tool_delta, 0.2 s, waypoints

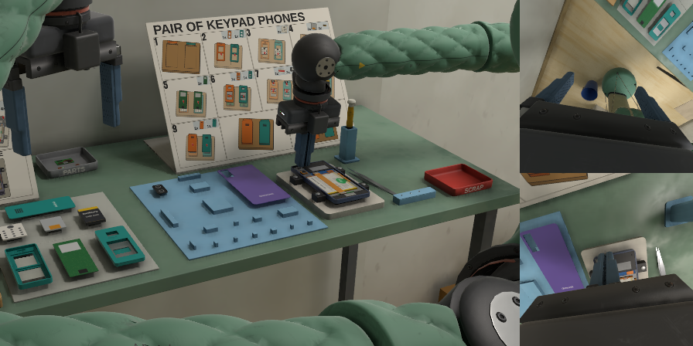R 97 566 1335, -6 99 12, 89 0 45, 2. L -204 303 785, 0 100 0, 64 0 77, 110. Camera 604, 1 41 91, 100 -3 0

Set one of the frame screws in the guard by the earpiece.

R500501500497500518504 L500500500500500500500
